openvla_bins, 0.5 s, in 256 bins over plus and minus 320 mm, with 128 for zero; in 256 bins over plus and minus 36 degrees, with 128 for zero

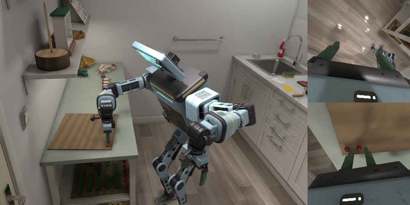R -279 216 1566, -4 88 48, -17 -48 86, 32. L 163 300 1081, -4 88 47, -55 -41 73, 110. Base. Camera 977, 4 -88 -47

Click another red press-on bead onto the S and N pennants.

127 136 134 128 128 128 75 128 128 128 128 128 128 255 128 128 128
